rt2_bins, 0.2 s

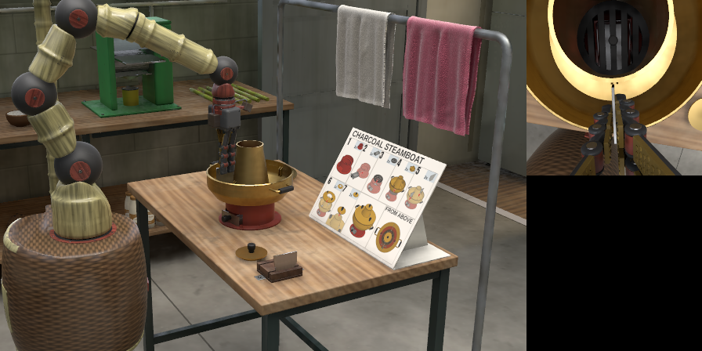R 441 15 963, 1 1 -100, 42 -91 0, 2. Base. Camera -21 -2004 1620, 26 91 -31, 96 -27 0

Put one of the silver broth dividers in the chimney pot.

0 128 128 126 128 128 127 255 128 128 128
